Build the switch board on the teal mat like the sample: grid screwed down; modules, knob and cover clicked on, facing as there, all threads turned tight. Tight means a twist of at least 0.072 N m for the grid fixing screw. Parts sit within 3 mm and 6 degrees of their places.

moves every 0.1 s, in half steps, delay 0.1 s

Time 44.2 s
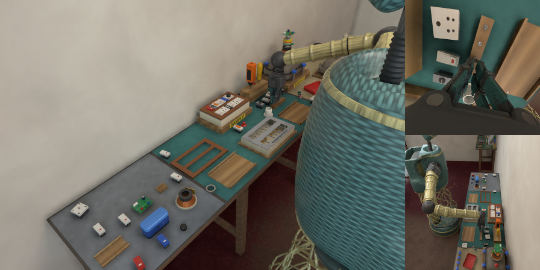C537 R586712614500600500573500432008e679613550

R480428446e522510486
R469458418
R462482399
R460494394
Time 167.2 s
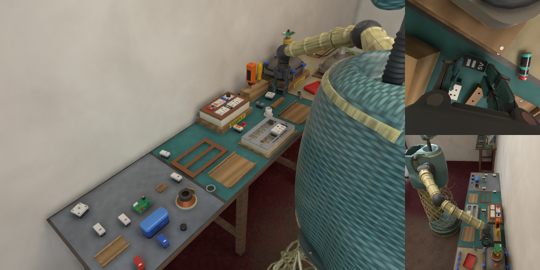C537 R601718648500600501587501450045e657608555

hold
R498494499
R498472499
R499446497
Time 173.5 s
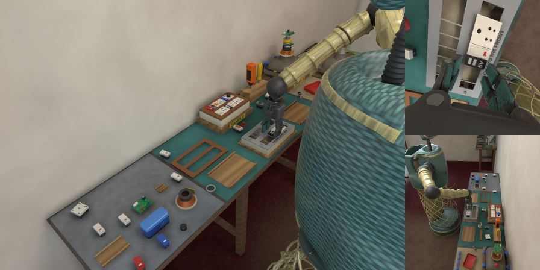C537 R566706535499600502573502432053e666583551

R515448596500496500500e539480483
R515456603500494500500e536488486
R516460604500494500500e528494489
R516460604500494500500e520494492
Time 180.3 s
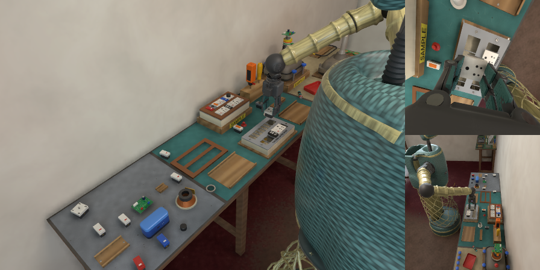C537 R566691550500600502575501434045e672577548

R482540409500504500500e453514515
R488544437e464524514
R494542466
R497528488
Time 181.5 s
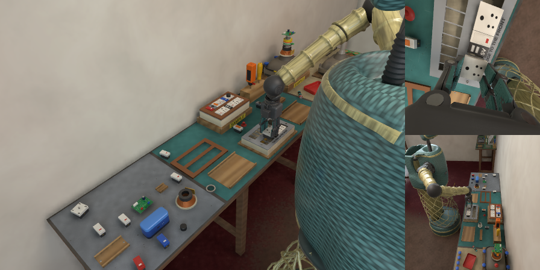C537 R562704530500600502573501432045e660581552

R500526500
R500528500e491524505
R498530499
R500530500
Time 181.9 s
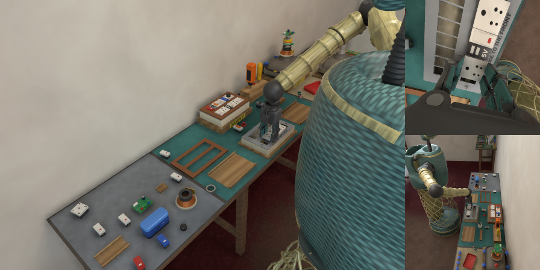C537 R562711530500600502573501432045e657586554

R501532498
R499532497
hold
R501524498
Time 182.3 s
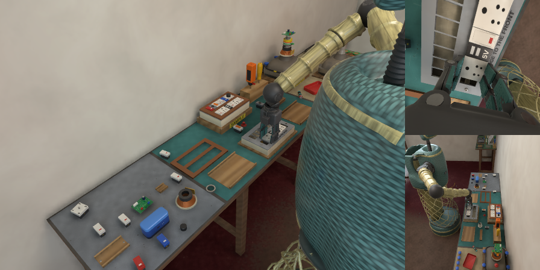C537 R562712530500600502573501432045e656585554

R501514498
R501506498
R499498497
hold
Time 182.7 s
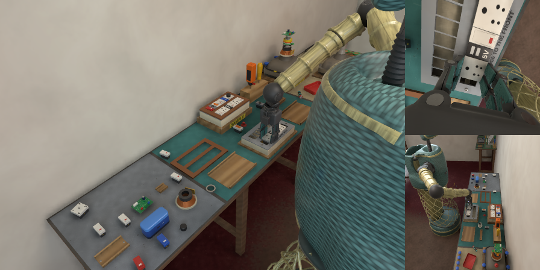C537 R562712530500600502573501432045e657585553

R499496497
hold
hold
R498498499
R498500499500500500510
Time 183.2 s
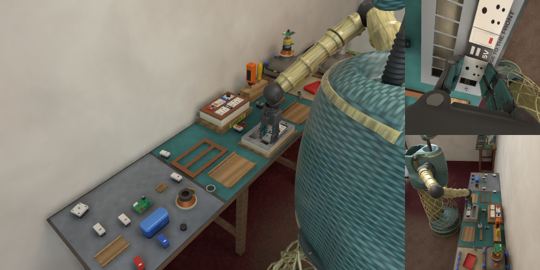C537 R562712529500600502573501432045e657585553

R498500499500500500508
hold
hold
R500496500e504502500
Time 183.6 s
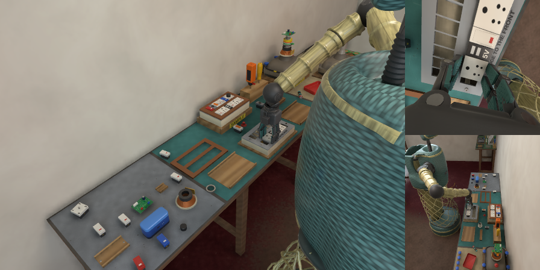C537 R562712529500600502573501432053e656585553

R496474498e512492497
R487452496e509478495
R453454493500498500500e464474500
R412470489498496499500e416482508
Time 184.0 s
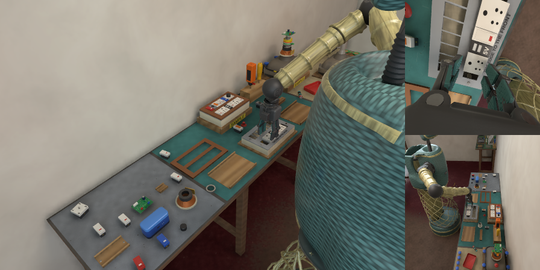C537 R557704529499600502573502432053e655581553

R390486484498496499500e389492509
R387496485500496500500e388500506
R390500484502494501500e388506501
R390500484502494501500e394506498
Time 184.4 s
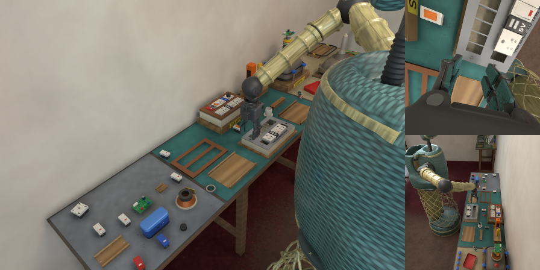C537 R536702526500600501575501434053e636580554

R388500483500496500500e394512493
R390500484500496500500e401514490
R390500484501494503500e405512485
R390502484501494503500e407514481
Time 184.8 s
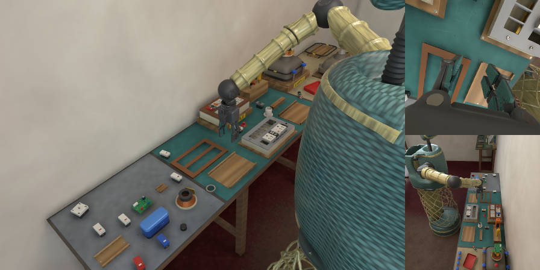C537 R512702523501600501578500437053e613583553

R389500486499496502500e408516478
R389500486500496500500e406524474
R390500484502494501500e408526471
R390500484501494503500e414522467
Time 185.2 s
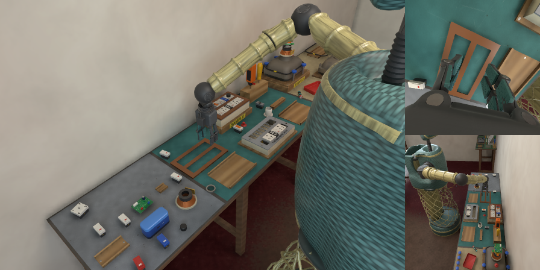C537 R488702520501600501580500440053e591587548

R392502485501496503500e414524463
R391500487502496501500e415526459
R389500486502494501500e415528455
R389500486501494503500e417530451
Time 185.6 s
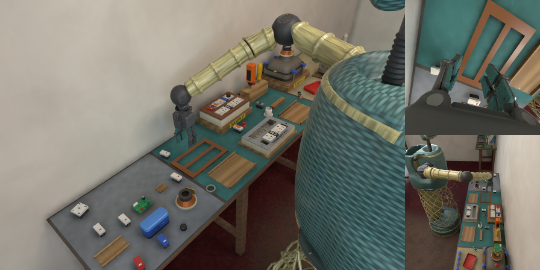C537 R463703517501600501583500444053e571593540

R391506487501494503500e417538446
R397516488e417546442
R425534490502498501500
R457548497502498501500
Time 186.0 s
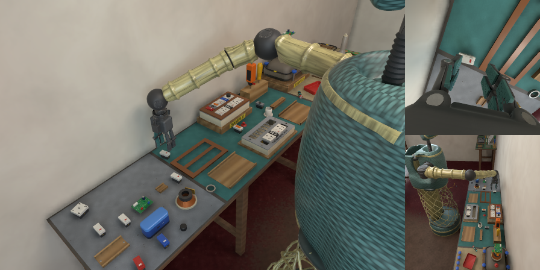C537 R440705514501600501584500446053e553601528

R484540501
R496520503
R501508503
hold
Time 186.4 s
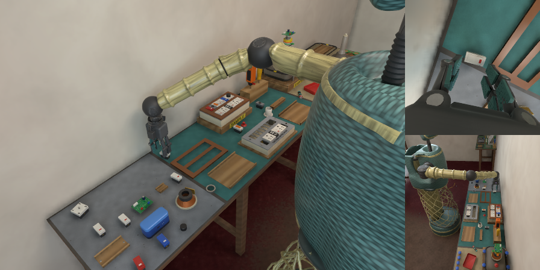C537 R437712514500600501585500447053e547608523

R502500501
hold
hold
hold
hold
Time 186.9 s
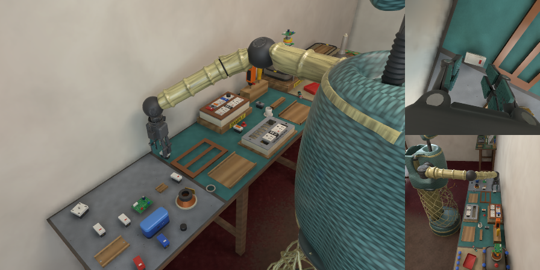C537 R437712514500600501585501447053e547608523

R502500501
hold
hold
hold
R500512500500498500500
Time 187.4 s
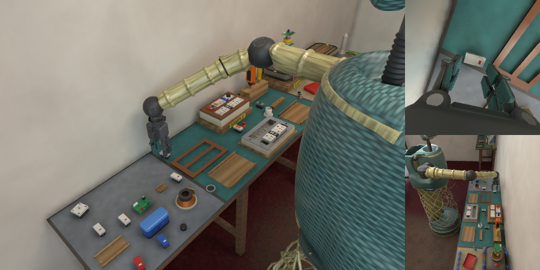C537 R437712514500600501585501447053e547607523

R501524503
R502526501e500524500
R500520500
R500512500
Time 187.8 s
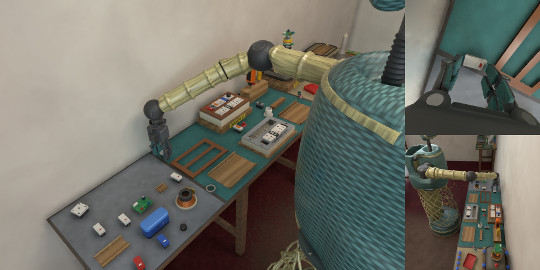C537 R437717514500600501585501448053e547610523

hold
hold
R500500500500500500482
hold
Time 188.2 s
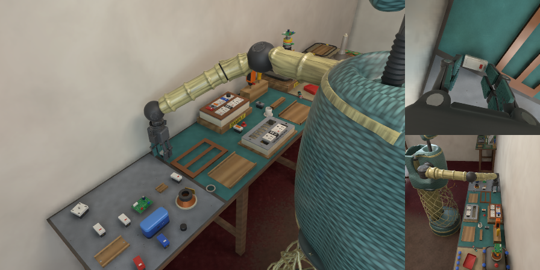C537 R437718514500600501585501448053e547612523

hold
hold
R501494498
R503472499
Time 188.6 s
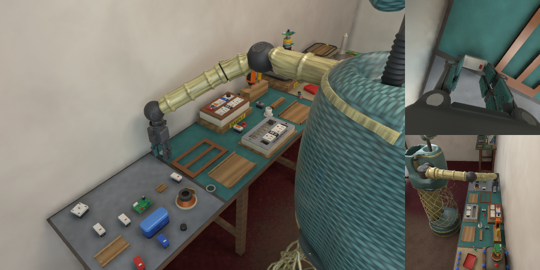C537 R437717514500600501585501448044e547612523

R504444502
R515418501e524446520
R533408500500502500500e536438531
R564432505500504500500e560438545
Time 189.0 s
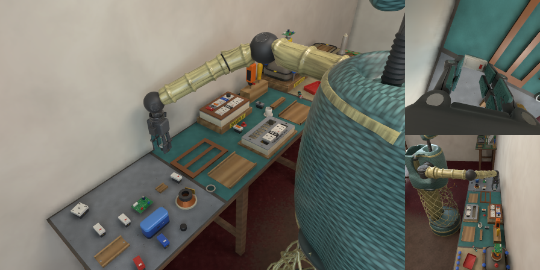C537 R440704514500600502585501448044e549604525

R594466508498504499500e578448554
R611490509498506499500e588458556
R614498508498506499500e588466552
R613500506499506497500e585472545
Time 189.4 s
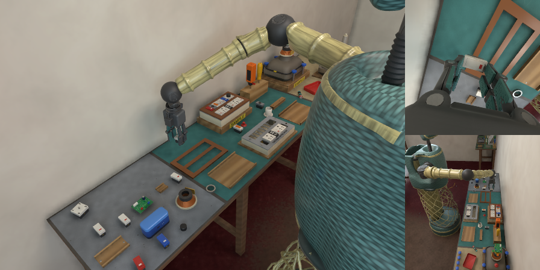C537 R460697516499600502583502444044e565592536

R615500507499506497500e586476542
R614500508499506497500e588476538
R614500508498506499500e593474534
R614502508498506499500e592474529
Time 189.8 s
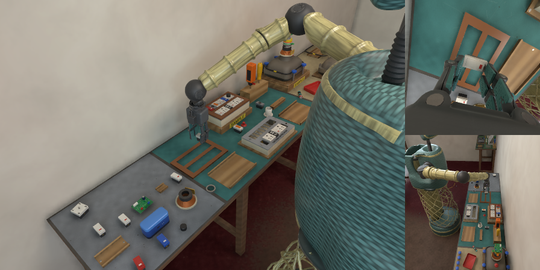C537 R487697517499600502580502441044e589584547

R615502507499506497500e593480527
R615500507499506497500e595482524
R614500508e595486519
R614502508499504497500e599488517
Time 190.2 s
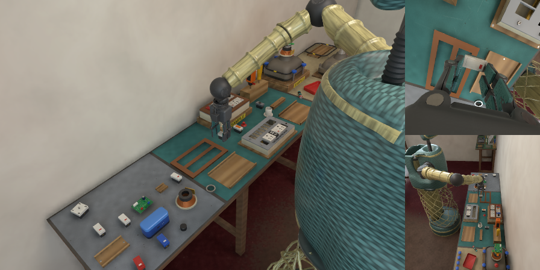C537 R512697519499600502578502438044e610580552

R612500508501506498500e599490512
R613500506501508498500e605488509
R613502506498506499500e603494503
R612506508498506499500e606498500
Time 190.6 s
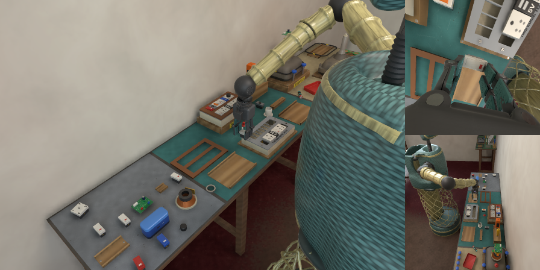C537 R536697520499600502575502434044e633577554

R606512507e599504497
R575524505501504498500e565512498
R541532502e529518501
R515526501
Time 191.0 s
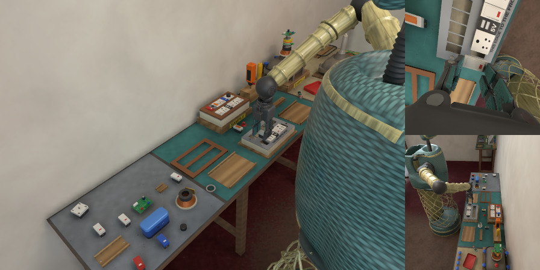C537 R553701521499600502573502432044e648578553

R503514499
hold
hold
hold
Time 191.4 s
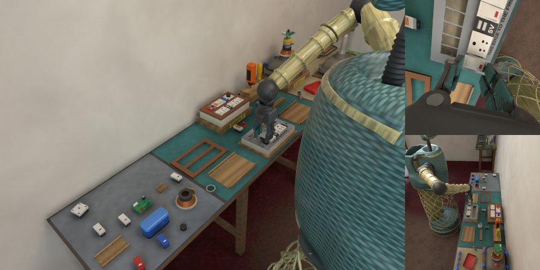C537 R554704521500600502573501432044e649580554

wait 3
R498498499
hold
R498500499
hold
